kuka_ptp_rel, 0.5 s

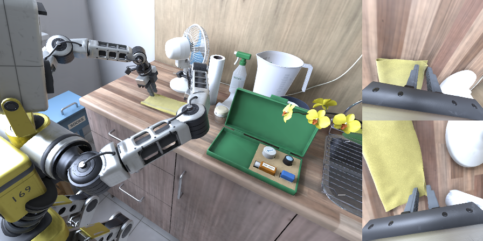R joints 109 33 -106 63 -70 74 -71, 612 -210 25, 25 20 -95, 95 11 28, 20. L joints 120 1 -125 59 -53 62 -38, 588 -10 25, 29 -14 -95, 96 11 27, 20. Torso joints 267. Base. Camera -138 -557 573, 69 36 -62, 51 -86 7

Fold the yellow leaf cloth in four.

R: PTP_REL {A1 5.11, A2 0.84, A3 0.65, A4 3.32, A5 0.32, A6 3.68, A7 9.21}
R: GRIP(24.2)
L: PTP_REL {A1 5.21, A2 2.21, A3 2.39, A4 2.89, A5 1.46, A6 4.82, A7 0.75}
L: GRIP(23.2)
SET_base({forward 0.3, left 0.0, turn_left 0.01})
